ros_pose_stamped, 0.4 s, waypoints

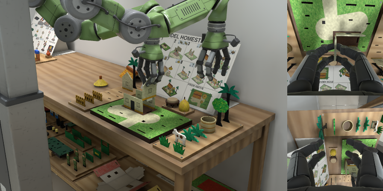R 471 -353 188, 0 0 -100, -100 0 0, 58, tips 18 -37 147, 18 36 147, -18 36 147, -18 -36 147. L 363 -149 132, 0 4 -100, 0 100 4, 0, tips 18 7 146, 18 -7 146, -18 -7 145, -18 7 145. Base. Camera -484 -1012 535, 64 68 -35, 73 -69 0
right_pose: {position: {x: 0.4714, y: -0.3534, z: 0.1878}, orientation: {x: 0.707, y: -0.707, z: 0.001, w: 0.000}}
right_gripper: {position: 0.0577}
right_thumb: {thumb_x: 0.0184, thumb_y: -0.0373, thumb_z: 0.1465}
right_index: {index_x: 0.0184, index_y: 0.0364, index_z: 0.1468}
right_middle: {middle_x: -0.0184, middle_y: 0.0364, middle_z: 0.1468}
right_ring: {ring_x: -0.0184, ring_y: -0.0364, ring_z: 0.1468}
left_pose: {position: {x: 0.3630, y: -0.1489, z: 0.1321}, orientation: {x: 0.001, y: -1.000, z: -0.018, w: 0.000}}
left_gripper: {position: 0.0000}
left_thumb: {thumb_x: 0.0185, thumb_y: 0.0073, thumb_z: 0.1455}
left_index: {index_x: 0.0184, index_y: -0.0070, index_z: 0.1459}
left_middle: {middle_x: -0.0184, middle_y: -0.0074, middle_z: 0.1455}
left_ring: {ring_x: -0.0184, ring_y: 0.0070, ring_z: 0.1451}
base: {forward: 0.0000, left: 0.0000, turn_left: 0.000}

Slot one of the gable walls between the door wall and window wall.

right_pose: {position: {x: 0.4716, y: -0.3534, z: 0.1877}, orientation: {x: 0.704, y: -0.710, z: 0.002, w: 0.000}}
right_gripper: {position: 0.0584}
right_thumb: {thumb_x: 0.0184, thumb_y: -0.0381, thumb_z: 0.1467}
right_index: {index_x: 0.0184, index_y: 0.0368, index_z: 0.1468}
right_middle: {middle_x: -0.0184, middle_y: 0.0368, middle_z: 0.1468}
right_ring: {ring_x: -0.0184, ring_y: -0.0368, ring_z: 0.1468}
left_pose: {position: {x: 0.3623, y: -0.1499, z: 0.0974}, orientation: {x: 0.000, y: -1.000, z: -0.016, w: 0.000}}
left_thumb: {thumb_x: 0.0185, thumb_y: -0.0170, thumb_z: 0.1308}
left_index: {index_x: 0.0184, index_y: 0.0277, index_z: 0.1217}
left_middle: {middle_x: -0.0184, middle_y: 0.0262, middle_z: 0.1226}
left_ring: {ring_x: -0.0184, ring_y: -0.0264, ring_z: 0.1230}
base: {forward: 0.0001, left: 0.0000, turn_left: 0.000}
